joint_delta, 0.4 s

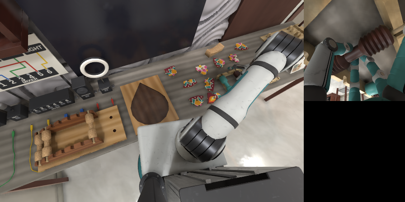R joints 53 60 72 -3 44 27, 456 -545 38, 2 -9 -100, 20 -98 9, 20, tips 0 -18 145, 112 -36 129, 10 15 152, -10 15 152, -113 -37 129. Torso joints 679. Base. Camera 3 173 844, 43 -7 -90, -16 -99 0

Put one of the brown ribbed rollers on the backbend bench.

R488419577499503513485t500511494i501500500m497488495r502490496l501500500
